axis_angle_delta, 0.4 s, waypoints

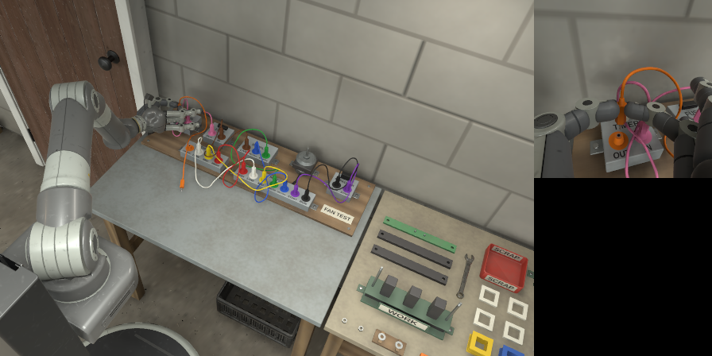R 827 266 109, 95 -25 -17, -25 -97 0, 5, tips 0 -17 158, 30 95 177, 0 12 160, -30 95 176. Base. Camera -219 -559 1289, 59 25 -77, 46 -89 6

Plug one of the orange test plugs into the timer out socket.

position: 0.1 0.1 -0.9; rotation: 0.20 -0.18 0.96 0.2; gripper: 0.0; thumb: 0.0 0.7 -0.3; index: 0.0 0.0 0.0; middle: 0.0 -1.4 -0.9; ring: 0.0 0.1 0.0
base: 0.0 0.0 0.0
